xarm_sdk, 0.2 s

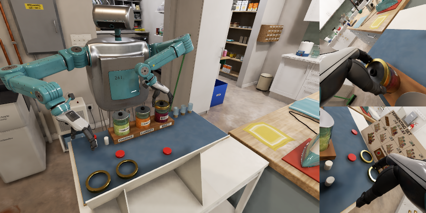R 502 -319 1025, 1 0 -100, 83 56 1, 96, tips 15 -12 123, 21 101 126, 4 106 125. L 405 108 1044, 1 0 -100, -28 -96 0, 80, tips 14 0 125, 21 -95 125, 3 -95 125. Base. Camera 1086 -331 1480, -74 46 -49, 51 86 4
right.set_servo_cartesian([501.5, -319.4, 1025.1, 179.7, 0.1, 124.1])
right.set_gripper_position(850)
right.move_thumb(15.5, -12.3, 123.0)
right.move_index(21.2, 101.1, 125.7)
right.move_middle(3.7, 106.3, 125.4)
left.set_servo_cartesian([404.7, 108.1, 1044.2, -180.0, -0.5, -16.0])
left.set_gripper_position(709)
left.move_thumb(14.5, -0.1, 124.5)
left.move_index(21.2, -95.0, 125.4)
left.move_middle(3.3, -95.3, 124.8)
base.move(0.0, 0.0, 0.0)

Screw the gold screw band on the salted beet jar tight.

right.set_servo_cartesian([502.5, -319.2, 1024.7, 179.7, 0.1, 124.1])
right.move_thumb(15.4, -13.0, 122.8)
right.move_index(21.4, 104.8, 124.2)
right.move_middle(3.7, 106.5, 125.4)
left.set_servo_cartesian([404.6, 108.2, 1035.2, -179.9, 0.0, -21.1])
left.set_gripper_position(580)
left.move_thumb(17.0, -44.4, 118.7)
left.move_index(20.3, -65.0, 124.5)
left.move_middle(3.9, -78.4, 123.9)
